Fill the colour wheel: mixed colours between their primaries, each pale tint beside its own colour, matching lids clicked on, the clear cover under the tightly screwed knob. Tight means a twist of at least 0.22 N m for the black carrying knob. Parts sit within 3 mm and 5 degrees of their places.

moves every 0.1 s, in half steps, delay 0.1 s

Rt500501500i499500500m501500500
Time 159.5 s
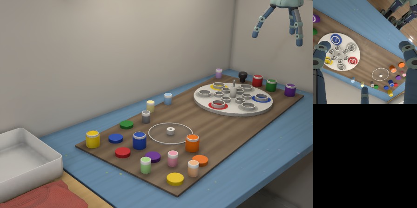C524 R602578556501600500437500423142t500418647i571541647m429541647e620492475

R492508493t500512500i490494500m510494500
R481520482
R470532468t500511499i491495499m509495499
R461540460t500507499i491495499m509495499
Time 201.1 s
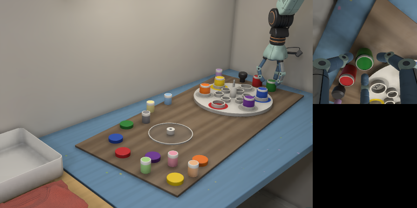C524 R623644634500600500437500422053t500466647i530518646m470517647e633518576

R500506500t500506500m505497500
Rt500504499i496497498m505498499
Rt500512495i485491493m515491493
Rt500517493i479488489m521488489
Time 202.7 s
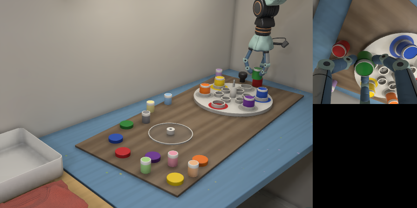C524 R604633630501600501437501422035t500474646i521512646m477513646e627514568

R471532494
R489522498
hold
hold
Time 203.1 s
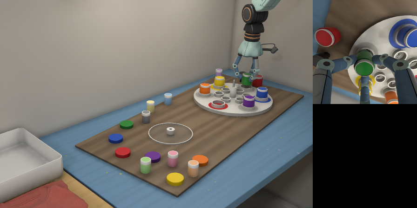C524 R596638628500600500437500422035t500474646i521512646m477513646e623517570

hold
R500500500
hold
R498502499
R498506496
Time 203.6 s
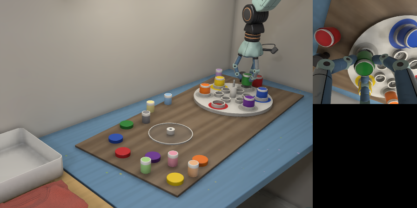C524 R596638628500600500437500422035t500474646i521512646m477513646e623517570

R498508496
R499510497
R500510500
R500510500
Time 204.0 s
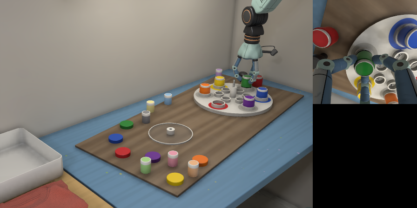C524 R596640628500600500437500422035t500474646i521512646m477513646e622518570

R500510500
R500510500
R500512500
R500510500t500509497i488493495m512493495
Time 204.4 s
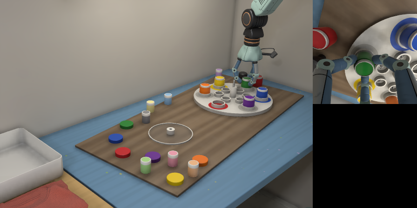C524 R596642628500600500437500422035t500474646i521512646m477513646e622519571

Rt500501500i499500500m501500500
Rt500498500i502501500m498501500
Rt500496500i503502500m497502500
Rt500493500i507504500m495503500
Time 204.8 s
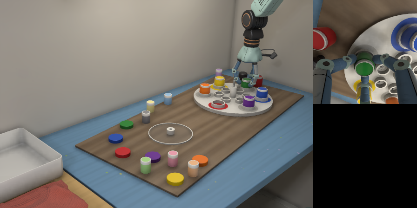C524 R596643628500600500437500422040t500472646i523514646m475515646e622519572

Rt500493500i507504500m494503500
Rt500496500m497502500
Ri502501500
hold
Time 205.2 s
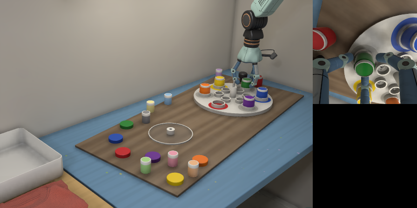C524 R596643628500600500437500422053t500465646i529518646m470518646e621520572

hold
R501472503
R507446509t500499500i501500500m499500500
R530456536500494500500
R552482566500490500500
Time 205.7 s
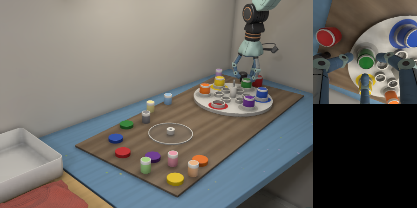C524 R597636629500600500438500422054t500465646i530517646m470518646e623517570

R559500577500488500500
R556508573500488500500
R545510557
R532508540501498498500
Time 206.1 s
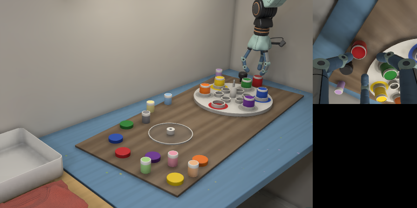C524 R610636645500600500444499417055t500464646i530518646m470518646e628521577

R517504522
hold
R500500500
hold
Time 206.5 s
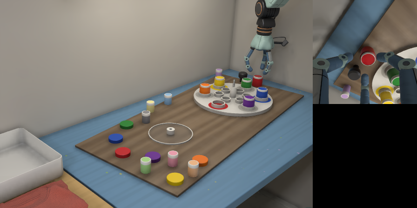C524 R613637649500600500445500417055t500464646i530518646m470518646e630524581

R498502499
R495508492
R494518487
R494534490
R499546495t500505500i496497500m504497500
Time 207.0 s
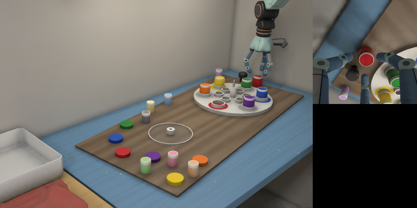C524 R612639648500600500445500417055t500464646i530518646m470518646e629524581

R500536500t500502500i498499500m503498500
R500516500t500511497i486492495m514492495
R500506500t500504500i497498500m504498500
Rt500503501i498499501m502499501
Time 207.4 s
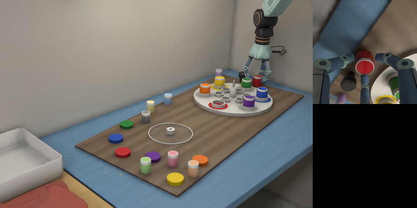C524 R612646647500600500445500417045t500469646i526515645m474515645e628527583

Rt500503500i496498500m504498500
Rt500515494i481489491m519489491
Rt500524488i470483481m530483481
Rt500525487i470482480m530483480
R500494500t500524488
